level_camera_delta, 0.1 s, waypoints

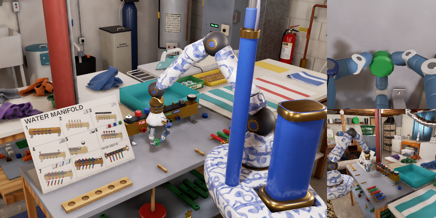R -21 791 1385, 0 100 0, -99 0 -15, 27, tips 0 -22 146, 19 11 146, -17 11 146. Base. Camera 856, 1 41 91, 100 -2 0

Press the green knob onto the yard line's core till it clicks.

R535438583500500500485t500519490i475485484m524486485 B500500500
